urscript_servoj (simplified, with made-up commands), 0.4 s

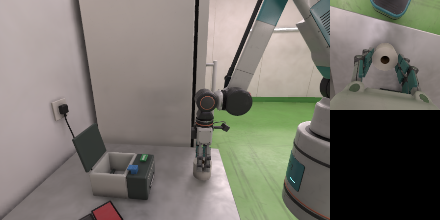R joints -13 39 162 0 90 4, 499 108 64, 0 0 -100, -15 99 0, 71. Torso joints 169. Camera 471 718 479, 27 -91 -32, -96 -28 -2
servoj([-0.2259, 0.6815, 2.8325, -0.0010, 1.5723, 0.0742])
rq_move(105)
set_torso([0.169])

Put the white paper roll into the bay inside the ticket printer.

servoj([-0.2260, 0.5238, 2.6802, -0.0010, 1.5718, 0.0742])
rq_move(122)
